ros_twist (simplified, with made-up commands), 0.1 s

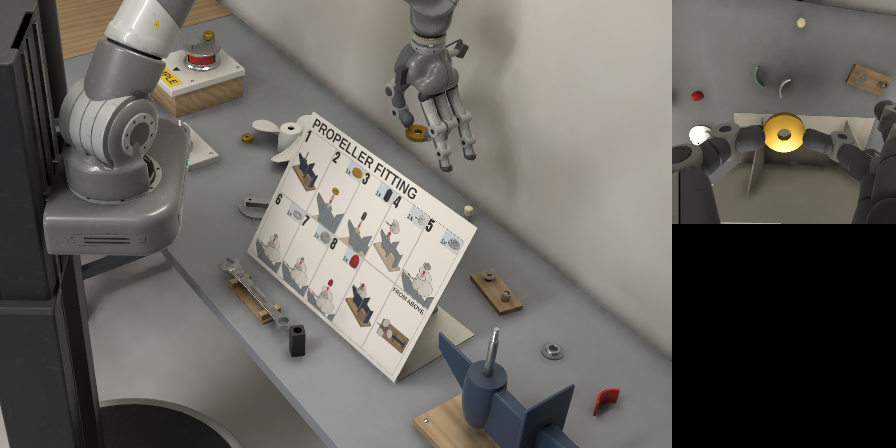R 573 230 249, 1 0 -100, 60 -80 0, 37, tips 0 -31 159, 30 102 173, 0 29 160, -30 105 172. Base. Camera 318 -1370 1308, 6 78 -62, 100 -3 5

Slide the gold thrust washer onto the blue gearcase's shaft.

twist: {linear: {x: 0.018, y: -0.196, z: 0.123}, angular: {x: -0.01, y: -0.01, z: -0.42}}
gripper: {position: 0.022}
thumb: {thumb_x: 0.000, thumb_y: 0.010, thumb_z: -0.009}
index: {index_x: 0.000, index_y: -0.009, index_z: 0.006}
middle: {middle_x: 0.000, middle_y: -0.011, middle_z: -0.010}
ring: {ring_x: 0.000, ring_y: -0.019, ring_z: 0.014}
cmd_vel: {linear: {x: 0.000, y: 0.000}, angular: {z: 0.00}}
